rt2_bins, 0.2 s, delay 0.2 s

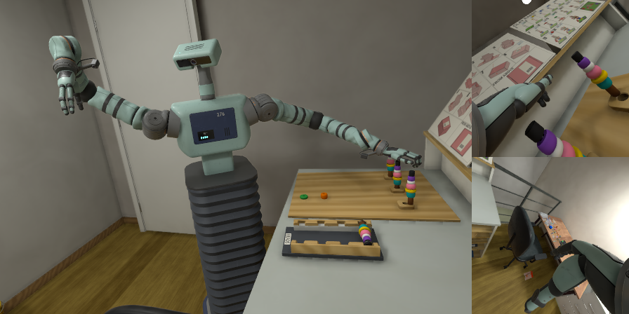R 338 -421 514, 0 0 -100, 100 0 0, 81, tips 13 -10 103, 18 89 104, 3 90 105. L 351 692 108, 40 28 -87, -72 -50 -49, 0, tips 54 -81 67, 20 -68 88, 4 -71 93. Base. Camera 1279 -112 565, -95 15 -29, 19 97 -13

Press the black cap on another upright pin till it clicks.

0 128 128 128 128 128 128 0 128 128 128 128 128 128 128 128 128 128 128 117 128 128 128 255 128 128 128 128 128 128 128 128 128 128 128 128
